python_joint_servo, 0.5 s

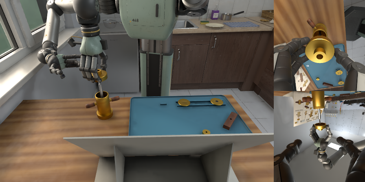R joints 78 85 -118 108 23 49 -20, 480 -253 170, 34 94 0, -94 34 0, 80, tips 0 -50 145, 23 102 129, 0 48 147, -23 102 129. L joints 119 -4 -112 76 -74 33 169, 547 -58 205, 1 1 -100, -100 0 -1, 61, tips 0 41 145, 23 -29 147, 0 -38 146, -23 -30 147. Torso joints 741. Base. Camera 1038 292 505, -78 -31 -55, -35 94 -3
right.servo_j([1.360, 1.484, -2.062, 1.893, 0.400, 0.862, -0.357])
right.gripper.move(0.080)
right.move_thumb(0.000, -0.050, 0.145)
right.move_index(0.023, 0.102, 0.129)
right.move_middle(0.000, 0.048, 0.147)
right.move_ring(-0.023, 0.102, 0.129)
left.servo_j([2.077, -0.061, -1.958, 1.332, -1.289, 0.572, 2.944])
left.gripper.move(0.061)
left.move_thumb(0.000, 0.041, 0.145)
left.move_index(0.023, -0.029, 0.147)
left.move_middle(0.000, -0.038, 0.146)
left.move_ring(-0.023, -0.030, 0.147)
torso.move(0.741)
base.move(0.000, 0.000, 0.000)

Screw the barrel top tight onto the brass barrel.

left.servo_j([2.008, -0.056, -1.967, 1.352, -1.257, 0.500, 2.968])
left.gripper.move(0.046)
left.move_thumb(0.000, 0.022, 0.142)
left.move_index(0.023, -0.019, 0.145)
left.move_middle(0.000, -0.028, 0.145)
left.move_ring(-0.023, -0.019, 0.144)
